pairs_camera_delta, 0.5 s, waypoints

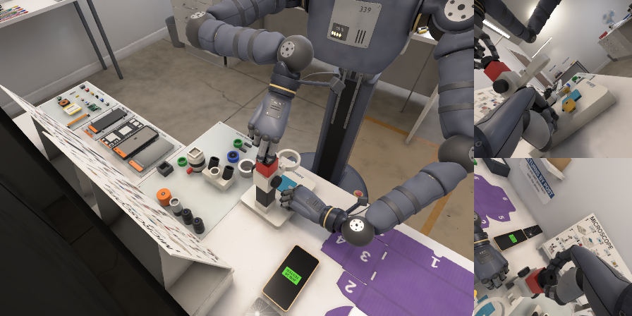R 72 -14 666, -12 62 77, -37 70 -62, 27, tips 13 23 124, 24 65 125, 6 65 125, -10 43 56, -22 42 51. L 148 129 842, -47 24 85, 56 82 8, 0, tips 21 -44 80, 17 -49 125, 6 -44 74, -10 -40 66, -22 -39 60. Base. Camera 754, -5 -66 -75

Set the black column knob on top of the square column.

R: position x=-2 y=+2 z=-1 rotation rx=+0.3 ry=-0.1 rz=-0.1 grip=+27 thumb thumb_x=+2 thumb_y=-12 thumb_z=+0 index index_x=+0 index_y=+16 index_z=+0 middle middle_x=+0 middle_y=+16 middle_z=+0 ring ring_x=+0 ring_y=-2 ring_z=+4 little little_x=+1 little_y=-1 little_z=+3 | L: position x=+1 y=+10 z=+12 rotation rx=-0.2 ry=+1.4 rz=-0.6 thumb thumb_x=+1 thumb_y=-1 thumb_z=+1 index index_x=+2 index_y=+12 index_z=-5 middle middle_x=+0 middle_y=+0 middle_z=+0 ring ring_x=+0 ring_y=+0 ring_z=+0 little little_x=+0 little_y=+0 little_z=+1 | base forward=+0 left=+0 turn_left=+0.0
